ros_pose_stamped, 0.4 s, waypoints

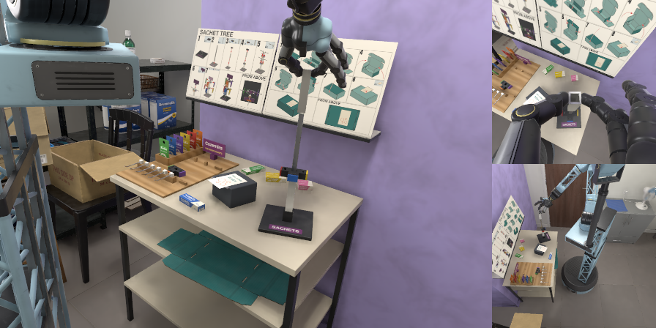R 615 58 470, 46 54 -71, 78 -62 4, 15, tips 0 -19 175, 30 94 177, 0 19 177, -30 95 176. Base. Camera 111 -694 552, 39 84 -37, 92 -39 7
pose: {position: {x: 0.6146, y: 0.0583, z: 0.4699}, orientation: {x: -0.829, y: -0.407, z: -0.353, w: 0.150}}
gripper: {position: 0.0152}
thumb: {thumb_x: 0.0000, thumb_y: -0.0194, thumb_z: 0.1750}
index: {index_x: 0.0303, index_y: 0.0944, index_z: 0.1767}
middle: {middle_x: 0.0000, middle_y: 0.0191, middle_z: 0.1774}
ring: {ring_x: -0.0303, ring_y: 0.0945, ring_z: 0.1761}
base: {forward: 0.0000, left: 0.0000, turn_left: 0.000}

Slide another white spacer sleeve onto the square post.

pose: {position: {x: 0.6153, y: 0.0582, z: 0.4581}, orientation: {x: -0.829, y: -0.408, z: -0.352, w: 0.146}}
gripper: {position: 0.0004}
thumb: {thumb_x: 0.0000, thumb_y: 0.0018, thumb_z: 0.1657}
middle: {middle_x: 0.0000, middle_y: -0.0140, middle_z: 0.1605}
ring: {ring_x: -0.0303, ring_y: 0.0950, ring_z: 0.1762}
